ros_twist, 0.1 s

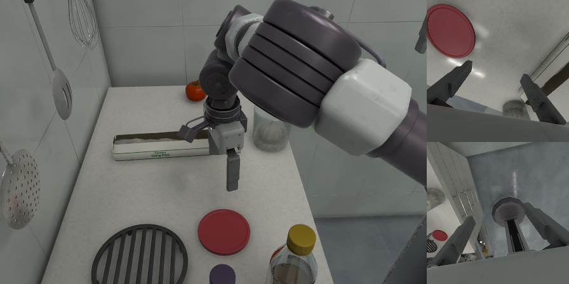R 510 54 276, 0 0 -100, 0 -100 0, 104. L 429 530 65, 1 -1 -100, 98 19 0, 104. Camera -95 617 594, 75 -10 -65, -13 -99 0

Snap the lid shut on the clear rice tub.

right_twist: {linear: {x: 0.000, y: 0.000, z: 0.000}, angular: {x: 0.00, y: 0.00, z: 0.00}}
right_gripper: {position: 0.104}
left_twist: {linear: {x: -0.033, y: 0.036, z: -0.034}, angular: {x: 0.00, y: 0.04, z: -0.16}}
left_gripper: {position: 0.104}
